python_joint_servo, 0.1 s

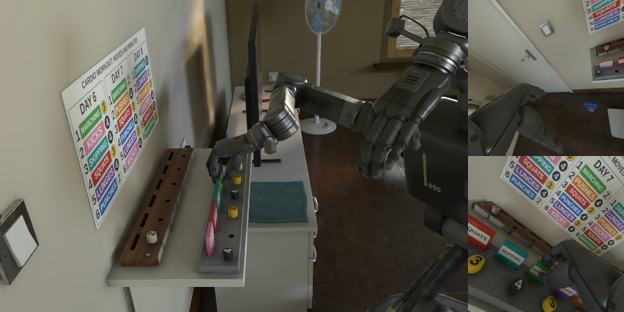R joints 135 67 -108 120 -132 89 -94, 560 -377 925, 28 -20 -94, 76 -55 34, 7, tips 15 35 125, 24 57 126, 7 57 126, -10 40 66, -21 39 60. L joints 154 27 -88 79 99 -100 53, 508 112 1179, 0 0 -100, -100 0 0, 96, tips 15 12 123, 21 -106 124, 4 -106 125, -13 -107 122, -28 -104 102. Torso joints 126. Base. Camera 1011 503 1501, -44 -77 -46, -85 52 -7
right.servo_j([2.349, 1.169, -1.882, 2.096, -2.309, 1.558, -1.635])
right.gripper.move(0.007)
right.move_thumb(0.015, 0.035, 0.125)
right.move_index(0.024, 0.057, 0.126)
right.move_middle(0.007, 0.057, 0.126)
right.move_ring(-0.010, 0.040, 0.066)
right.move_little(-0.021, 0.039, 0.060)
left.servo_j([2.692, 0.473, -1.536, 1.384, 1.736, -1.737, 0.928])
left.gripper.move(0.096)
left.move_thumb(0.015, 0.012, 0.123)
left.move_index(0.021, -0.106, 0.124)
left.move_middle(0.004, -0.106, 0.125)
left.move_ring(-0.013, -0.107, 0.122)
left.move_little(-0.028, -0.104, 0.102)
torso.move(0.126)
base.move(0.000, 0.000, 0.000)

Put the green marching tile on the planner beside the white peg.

right.servo_j([2.357, 1.168, -1.875, 2.091, -2.298, 1.564, -1.645])
right.gripper.move(0.000)
right.move_thumb(0.016, 0.044, 0.122)
right.move_index(0.023, 0.053, 0.124)
right.move_middle(0.006, 0.053, 0.124)
right.move_ring(-0.010, 0.040, 0.065)
right.move_little(-0.021, 0.039, 0.059)
